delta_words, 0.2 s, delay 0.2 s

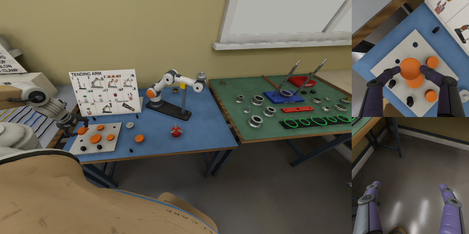R 675 488 41, 61 76 23, 38 -2 -93, 126, tips 0 -74 146, 0 74 147. L -531 529 395, -18 95 25, 57 -10 82, 41, tips 0 29 145, 0 -29 146. Base. Head 28 47. Camera 610, 0 73 68, 100 0 0

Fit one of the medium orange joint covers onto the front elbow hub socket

R right 0 tipaway 0t500500500i500500500 L right 71 up 44 away 34 tipaway 6 ccw 8 tipright 13 close 14t500475491i500536485 B500500500 E500500
